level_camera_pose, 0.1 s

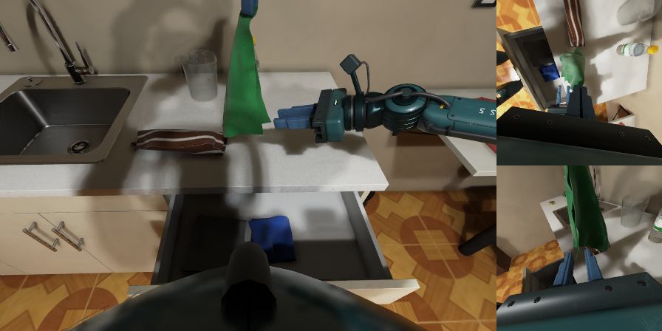R 70 296 397, -89 34 32, 34 -1 94, 22. L 2 107 444, -1 98 17, 43 -15 89, 2. Base. Head 0 48. Camera 1403, 0 74 67, 100 0 0
R518574349411534532534499594022 L501527361499598517543485589002 B500500500 E500500

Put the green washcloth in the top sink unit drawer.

R517574349412534534535499594022 L501527361499598517543485589003
